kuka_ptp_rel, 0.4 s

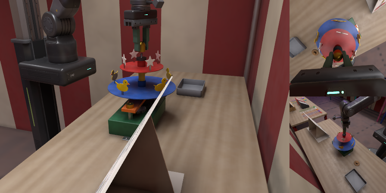R joints 10 39 74 0 67 -170, 586 -162 272, 0 0 -100, -35 -94 0, 29. Torso joints 497. Base. Camera 959 -911 426, -40 83 -38, 90 43 -1

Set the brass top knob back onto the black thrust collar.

PTP_REL {A1 -0.02, A2 1.04, A3 0.94, A4 0.00, A5 -1.99, A6 0.02}
GRIP(0.0)
